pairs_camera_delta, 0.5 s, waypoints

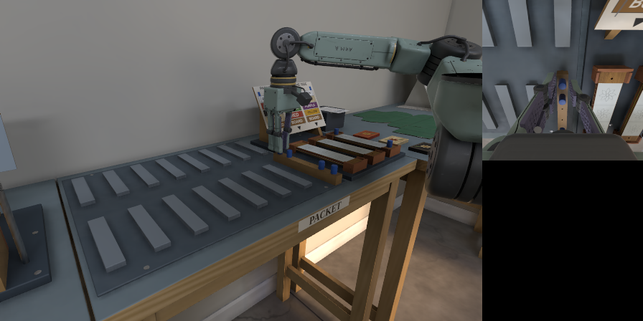R 106 -46 725, 1 93 36, 80 -22 56, 24. Base. Camera 260, -1 -93 -36

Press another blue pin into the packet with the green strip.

position x=+0 y=+6 z=+2 rotation rx=+0.0 ry=-0.1 rz=+0.0 grip=-24 | base forward=+0 left=+0 turn_left=+0.0
